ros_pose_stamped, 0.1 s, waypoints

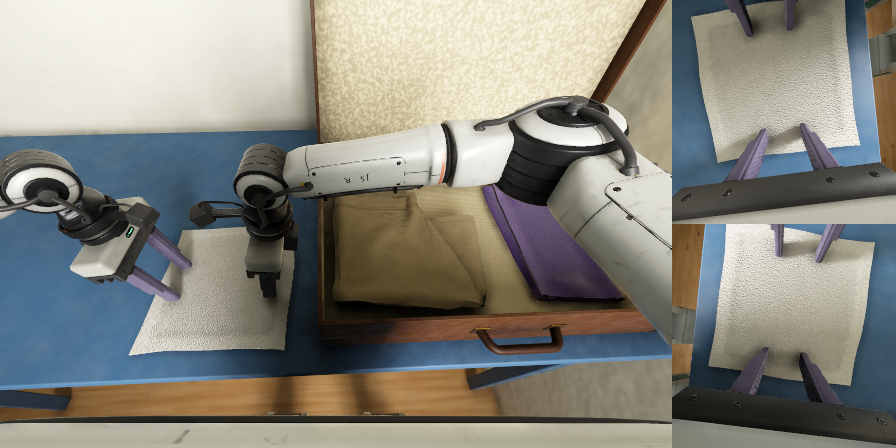R 380 126 17, 0 16 -99, 100 3 0, 56. L 374 311 17, 0 -14 -99, -100 -4 0, 58. Base. Head 0 52. Camera 145 0 479, 62 0 -78, 0 -100 0
right_pose: {position: {x: 0.3795, y: 0.1265, z: 0.0173}, orientation: {x: -0.694, y: -0.715, z: -0.057, w: 0.058}}
right_gripper: {position: 0.0560}
left_pose: {position: {x: 0.3743, y: 0.3114, z: 0.0166}, orientation: {x: 0.718, y: -0.693, z: 0.050, w: 0.048}}
left_gripper: {position: 0.0579}
base: {forward: 0.0000, left: 0.0000, turn_left: 0.000}
head: {pan: 0.001, tilt: 0.900}

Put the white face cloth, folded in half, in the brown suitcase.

right_pose: {position: {x: 0.3796, y: 0.1266, z: 0.0138}, orientation: {x: -0.694, y: -0.715, z: -0.057, w: 0.059}}
left_pose: {position: {x: 0.3739, y: 0.3115, z: 0.0121}, orientation: {x: 0.718, y: -0.692, z: 0.051, w: 0.048}}
left_gripper: {position: 0.0559}
base: {forward: 0.0001, left: -0.0001, turn_left: 0.000}
head: {pan: -0.007, tilt: 0.897}
